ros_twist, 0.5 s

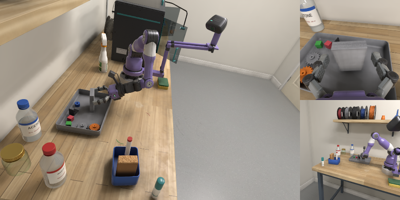R 308 -141 77, 25 -90 -35, -96 -27 0, 82. Camera 969 62 619, -80 7 -60, -6 98 19

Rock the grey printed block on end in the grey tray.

twist: {linear: {x: -0.022, y: 0.081, z: 0.093}, angular: {x: 0.00, y: 0.00, z: 0.00}}
gripper: {position: 0.082}
